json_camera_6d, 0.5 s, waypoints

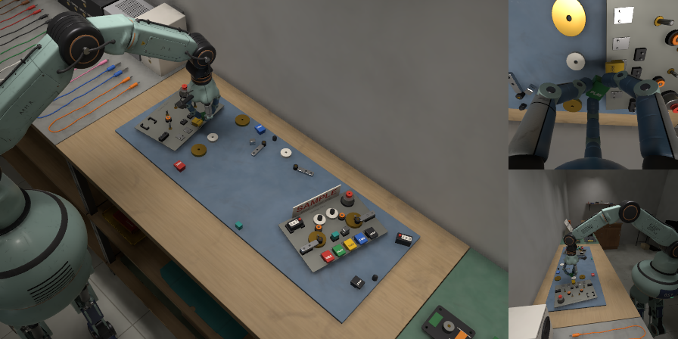R -149 -167 1623, 1 61 79, -35 -74 58, 22, tips 0 -10 145, 19 10 146, -22 12 146. Base. Camera 2085, 2 -64 -77
{"arm": {"position": [-0.149, -0.167, 1.623], "rotation": [-0.937, 0.280, -0.211, -0.350, -0.738, 0.577], "gripper": 0.022, "thumb": [0.000, -0.010, 0.145], "index": [0.019, 0.010, 0.146], "middle": [-0.022, 0.012, 0.146]}, "base": [0.000, 0.000, 0.000]}

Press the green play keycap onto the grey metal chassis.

{"arm": {"position": [-0.201, -0.147, 1.625], "rotation": [-0.848, -0.417, 0.328, 0.530, -0.678, 0.510], "gripper": 0.007, "thumb": [0.000, -0.002, 0.142], "index": [0.007, 0.004, 0.140], "middle": [-0.009, 0.006, 0.141]}, "base": [0.000, 0.000, 0.000]}
